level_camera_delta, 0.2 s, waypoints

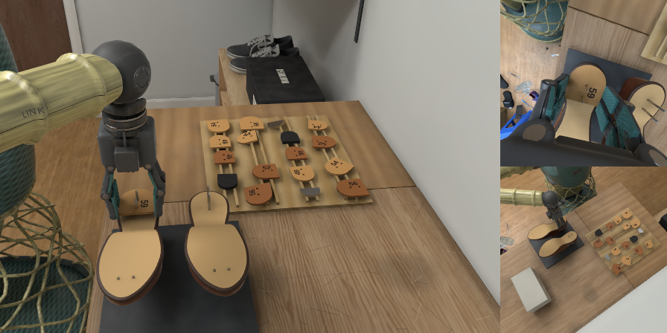R -173 523 634, 0 100 0, 99 0 14, 58. Base. Camera 655, 2 58 82, 100 -3 0

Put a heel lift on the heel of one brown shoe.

R500509501500500500490 B500500500
